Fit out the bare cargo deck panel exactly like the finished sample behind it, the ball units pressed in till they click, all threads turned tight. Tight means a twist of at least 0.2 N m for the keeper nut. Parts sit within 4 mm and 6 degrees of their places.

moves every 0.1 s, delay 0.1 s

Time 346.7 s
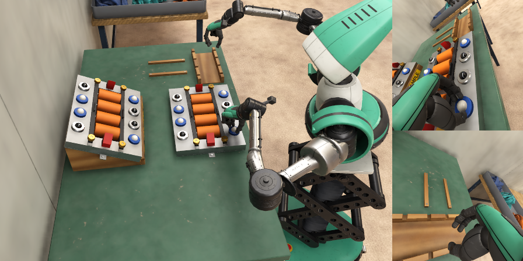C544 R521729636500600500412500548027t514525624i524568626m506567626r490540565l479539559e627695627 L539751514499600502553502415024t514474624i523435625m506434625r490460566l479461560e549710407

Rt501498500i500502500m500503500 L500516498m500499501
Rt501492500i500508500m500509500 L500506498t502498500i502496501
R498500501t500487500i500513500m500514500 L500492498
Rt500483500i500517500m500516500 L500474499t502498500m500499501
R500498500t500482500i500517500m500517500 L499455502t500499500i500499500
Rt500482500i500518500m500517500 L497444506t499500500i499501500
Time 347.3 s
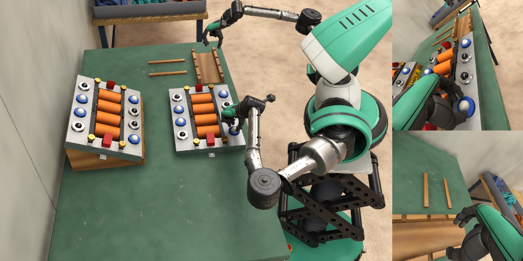C544 R520730636501600500412500548053t515513625i524581626m506581626r490540565l479539559e627695627 L539747513500600500553500415025t516472624i525432626m506433626r490460566l479461560e548709407

Rt500482499i500517499m500518499 L494440510t499503500i499499500m500498499e489472517
Rt500486498m500514499 L502444510t499509500i499494500m500493499e490473517
Ri500507499 L513454505t500514500i500488500m500487500e494476513
L524473496t500517500i500484500m500484500
L526488490t500518500i500483500m500483500
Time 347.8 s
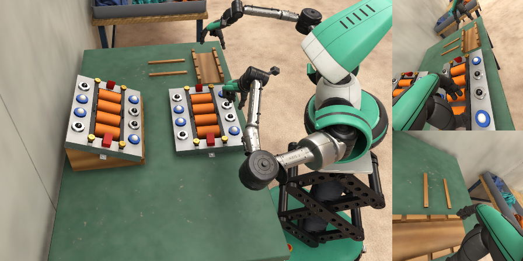C544 R520730636500600500412500548096t515489623i524604625m506605625r490540565l479539559e627695627 L540720517500600500553500415039t515480624i524426626m506426625r490460566l479461560e544696414

L518498491t500518500i500483500m500483500
L507500496t500518500i500483500m500482500
Lt500516498i500485498m500484499
Lm500490499
Lm500495500
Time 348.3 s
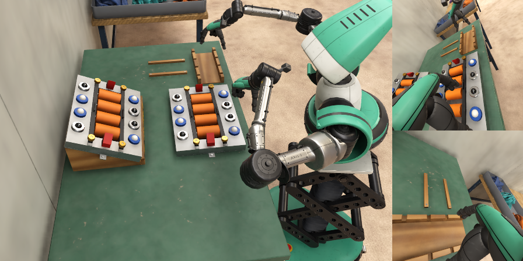C544 R521729636500600500412500548096t515488623i524606624m507606625r490540565l479539559e627695627 L547717514500600500553500415095t515508624i524397625m507398625r490460566l479461560e544694413

hold
hold
hold
hold
hold
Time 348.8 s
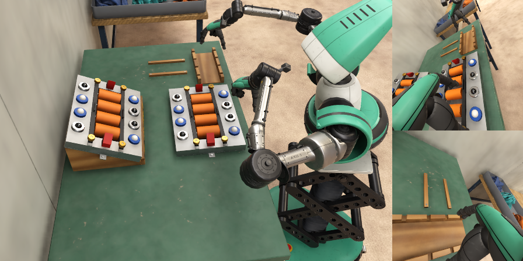C544 R521729636500600500412500548096t515488623i524606624m507606625r490540565l479539559e627695627 L547717514500600500553500415096t515512623i524399626m507393625r490460566l479461560e544694413

hold
hold
hold
